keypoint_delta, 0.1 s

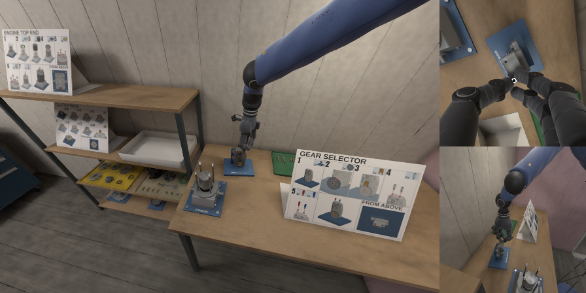R 127 456 578, -1 100 0, 55 0 84, 0, tips 0 -10 176, 15 12 178, -15 7 176. Base. Camera 1453, 0 62 79, 100 0 0

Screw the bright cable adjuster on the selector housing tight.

R499500500494500498506500501t500508496i500493497m500497499 B500500500
